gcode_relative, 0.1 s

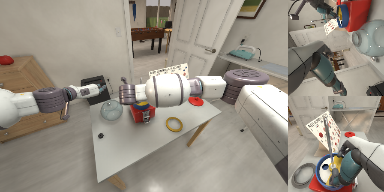R 721 13 922, 51 20 -84, 34 -94 -2, 28, tips 24 25 133, 24 92 135, 9 55 93. L 719 326 1003, 84 32 -44, -37 93 -2, 85, tips 21 13 152, 21 -129 153, 9 -55 93. Base. Head 0 41. Camera 227 0 1378, 75 0 -66, 0 -100 0

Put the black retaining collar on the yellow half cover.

T1 G91 G1 X-3.5 Y-13.1 Z10.5 A0.5 B-0.8 C0.3 S28.5
T2 G91 G1 X-7.5 Y-1.1 Z-3.1 A-2.4 B1.1 C1.8 S70.5
T2 M100 (thumb) 0.0 -3.2 0.2
T2 M100 (index) 0.0 3.6 0.6
